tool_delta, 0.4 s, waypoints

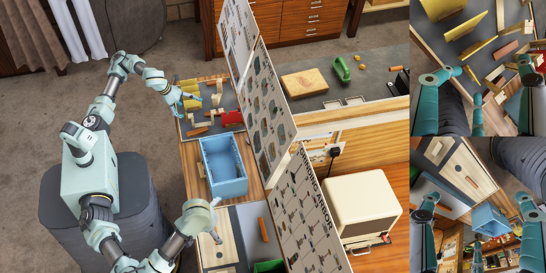R -75 1297 611, 8 93 36, -48 -28 83, 142, tips 0 -82 147, 71 41 147, -71 41 147. L -189 1439 1251, 43 90 8, 88 -44 15, 96, tips 0 86 146, 36 -21 147, -36 -21 147. Base. Camera 1527, -5 80 60, 100 7 0

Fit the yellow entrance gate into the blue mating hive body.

R500500500 L497509524500500500501t500500499i500500500m500500500 B500500500
